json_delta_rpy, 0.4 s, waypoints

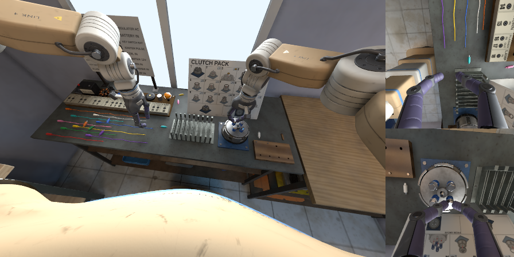R 480 -142 924, 0 1 -100, -2 100 1, 5, tips 0 -10 145, 0 11 146. L 373 249 991, 0 0 -100, 100 0 0, 23, tips 0 20 146, 0 -20 147. Base. Head 8 57. Camera 88 11 1425, 53 8 -84, 14 -99 0

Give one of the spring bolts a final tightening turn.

{"right": {"position": {"x": 0.1, "y": 0.5, "z": 0.7}, "rotation": {"roll": 0.0, "pitch": 0.1, "yaw": -8.7}, "grip": 0.00, "thumb": {"thumb_x": 0.0, "thumb_y": 29.1, "thumb_z": -18.5}, "index": {"index_x": 0.0, "index_y": -41.2, "index_z": -30.1}}, "left": {"position": {"x": 0.1, "y": -0.9, "z": 0.4}, "rotation": {"roll": 0.1, "pitch": 0.0, "yaw": 0.0}, "thumb": {"thumb_x": 0.0, "thumb_y": 0.1, "thumb_z": 0.0}, "index": {"index_x": 0.0, "index_y": -0.1, "index_z": 0.0}}}
